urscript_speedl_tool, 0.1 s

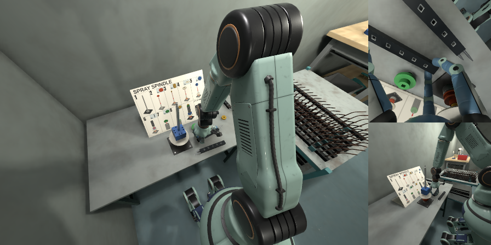R 96 693 357, -1 100 0, -84 -1 -55, 84, tips 0 -116 124, 17 5 149, -16 5 150. Base. Camera 728, 0 83 56, 100 0 0

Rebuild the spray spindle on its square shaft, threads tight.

speedl(in_tool([0.000, -0.049, -0.231, -0.15, -0.03, 0.01]), a=5)
rq_move(131)
set_thumb([0.000, 0.000, 0.000])
set_index([0.000, 0.000, 0.000])
set_middle([0.000, 0.000, 0.000])
set_base([0.000, 0.000, 0.00])
